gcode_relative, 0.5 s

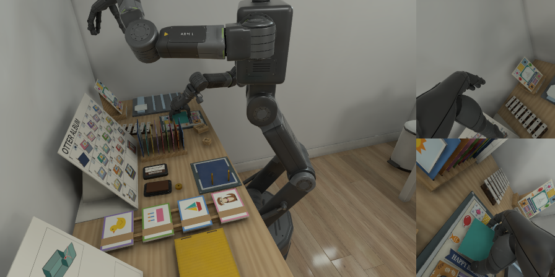R 359 -124 825, 9 -27 -96, 94 35 -1, 50, tips 15 2 124, 15 91 125, 6 44 68, -10 41 60, -21 40 55. L 562 -5 1267, 1 -5 -100, -100 6 -2, 96, tips 15 12 123, 21 -106 124, 4 -106 125, -13 -107 122, -28 -104 102. Base. Camera 56 984 1419, 12 -83 -54, -99 -12 -5

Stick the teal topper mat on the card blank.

T1 G91 G1 X0.3 Y-0.1 Z-0.8 A0.0 B0.0 C0.0 S51.7
T1 M100 (thumb) -0.3 -5.0 -0.4
T1 M100 (index) -0.1 5.1 -0.4
T2 G91 G1 X0.0 Y-0.4 Z0.0
